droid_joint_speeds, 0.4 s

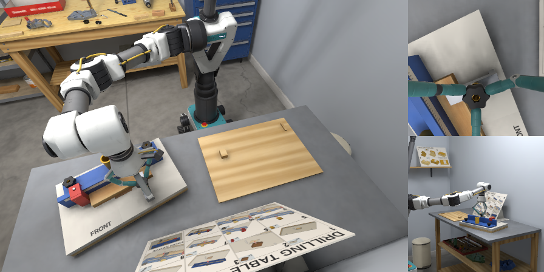R joints 118 60 -88 63 -90 104 -133, 659 -465 70, 0 0 -100, 73 -68 0, 31, tips 0 -22 167, 19 11 167, -19 11 167. Torso joints 165. Base. Camera 963 -365 654, -57 20 -79, 36 93 -2

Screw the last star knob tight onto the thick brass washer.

[-0.04, 0.00, 0.06, -0.01, -0.03, 0.02, 2.12, 0.91, 0.000, 0.006, -0.003, -0.011, -0.006, -0.002, 0.008, -0.005, -0.003, 0.000, 0.000, 0.000, 0.000]
